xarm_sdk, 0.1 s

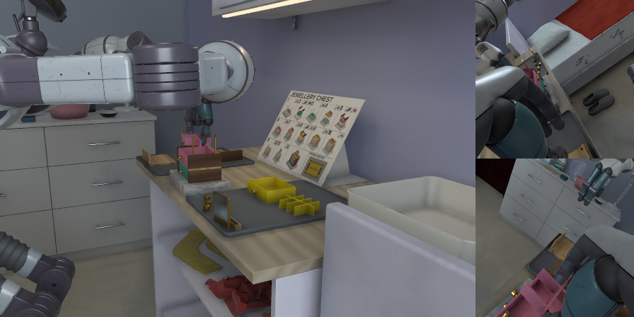R 600 77 157, -14 9 -99, -50 85 15, 26, tips 21 26 153, 22 89 154, 8 56 79. L 422 393 220, 1 -5 -100, -22 97 -5, 23, tips 21 -37 153, 33 -80 155, 9 -80 154. Base. Camera 529 -1208 388, 15 96 -23, 99 -15 0
right.set_servo_cartesian([600.1, 76.8, 157.2, 171.3, -4.0, -148.9])
right.set_gripper_position(183)
right.move_thumb(21.5, 26.4, 153.2)
right.move_index(22.1, 89.1, 154.2)
right.move_middle(8.5, 55.7, 78.8)
left.set_servo_cartesian([421.9, 393.2, 220.5, -177.0, -0.3, -167.3])
left.set_gripper_position(163)
left.move_thumb(21.1, -36.7, 152.8)
left.move_index(33.4, -79.6, 154.7)
left.move_middle(9.1, -80.1, 154.2)
base.move(0.0, 0.0, 0.0)

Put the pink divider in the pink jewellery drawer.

right.set_servo_cartesian([600.0, 75.8, 147.2, 171.3, -3.9, -149.0])
right.set_gripper_position(76)
right.move_thumb(23.7, 43.3, 150.1)
right.move_index(24.0, 73.4, 151.2)
left.set_servo_cartesian([422.0, 393.2, 220.6, -176.9, -0.3, -167.3])
left.set_gripper_position(167)
left.move_thumb(21.2, -36.4, 152.9)
left.move_middle(9.2, -80.8, 153.7)
base.move(0.1, -0.1, 0.0)
